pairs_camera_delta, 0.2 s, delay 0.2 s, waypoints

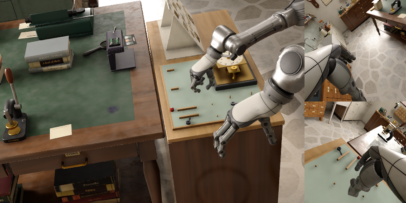R 207 -46 1837, 12 80 59, -93 30 -22, 13, tips 16 30 122, 18 71 123, 7 47 80, -11 43 72. L 220 94 1056, 13 79 60, 99 -16 -1, 104, tips 9 10 133, 25 -112 135, 6 -113 135, -11 -113 131. Base. Camera 1172, -13 -79 -60

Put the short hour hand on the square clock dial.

R: position x=-26 y=+41 z=-26 rotation rx=+0.4 ry=+0.9 rz=+2.0 grip=+1 thumb thumb_x=+0 thumb_y=+0 thumb_z=+0 index index_x=-1 index_y=+0 index_z=+0 middle middle_x=+0 middle_y=+0 middle_z=+0 ring ring_x=+0 ring_y=+0 ring_z=+0 | L: position x=+1 y=+0 z=+0 rotation rx=+0.1 ry=+0.0 rz=+0.1 | base forward=+0 left=+1 turn_left=+0.0
